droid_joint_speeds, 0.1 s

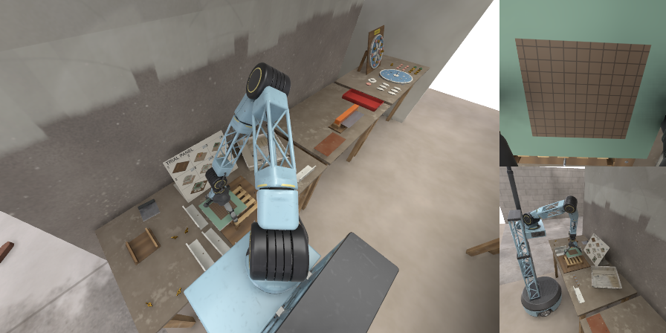R joints 45 63 34 129 76 -31 -102, 494 -97 87, 0 0 -100, 100 1 0, 152, tips 0 -112 162, 30 108 167, 0 109 166, -30 108 166. Torso joints 785. Base. Head -43 50. Camera -3 150 1082, 47 -44 -77, -68 -73 0

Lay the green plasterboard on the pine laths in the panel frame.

[0.30, -0.08, -0.23, -0.02, -0.01, 0.21, -0.38, 0.00, 0.000, 0.000, 0.000, 0.000, 0.000, 0.000, 0.000, 0.000, 0.000, 0.000, 0.000, 0.000, 0.000, 0.000, 0.000, 0.00, 0.00, 0.00]
